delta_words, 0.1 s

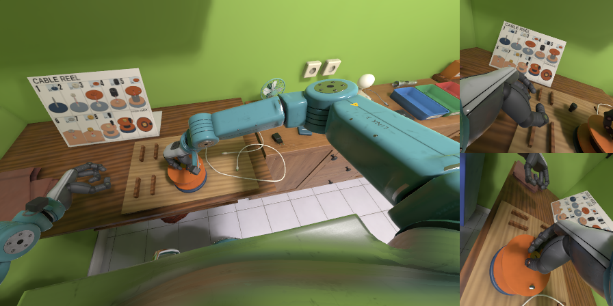R -169 474 268, 0 100 0, -97 0 26, 15, tips 16 26 124, 23 51 124, 7 62 126. L -382 439 220, 63 54 55, 66 0 -75, 17, tips 17 -24 106, 17 -70 108, 6 -44 74. Base. Camera 1414, 0 83 56, 100 0 0

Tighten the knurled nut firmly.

R right 1 down 1 away 1 cw 11 close 15t501519494i498493497m498486494 L right 0 open 1t500501501i500500500m500500500 B500500500
